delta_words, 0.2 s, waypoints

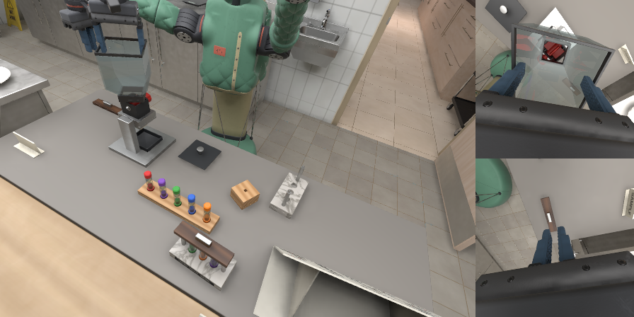R -479 386 885, 0 100 0, -45 0 -89, 12. L -300 309 722, -1 100 -1, -99 -1 -15, 94. Base. Camera 687, 8 70 71, 99 -12 0

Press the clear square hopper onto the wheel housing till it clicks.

L left 1 down 1 cw 10 open 3 B500500500
